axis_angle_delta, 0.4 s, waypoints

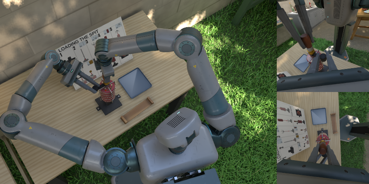R 496 184 1077, 0 1 -100, -100 -7 -1, 31. L 474 246 1023, -48 -66 -58, -81 59 0, 27. Base. Camera -117 276 2338, 36 -16 -92, -27 -96 6

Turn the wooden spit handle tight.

right position: 0.0 0.0 0.0; rotation: -0.08 0.04 -1.00 7.2; gripper: 5.2
left position: 0.1 0.0 0.1; rotation: -0.81 -0.35 0.47 0.3; gripper: 0.0
base: 0.0 0.0 0.0
